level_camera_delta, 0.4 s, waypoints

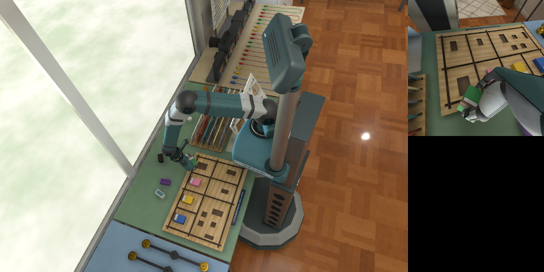R -237 1338 756, 11 80 60, 41 51 -76, 36, tips 15 12 124, 14 81 125, 6 45 63. Base. Camera 2203, -10 82 57, 99 12 0

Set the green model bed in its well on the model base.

R527509500479451475485t500520497i502480497m500500501 B500500500
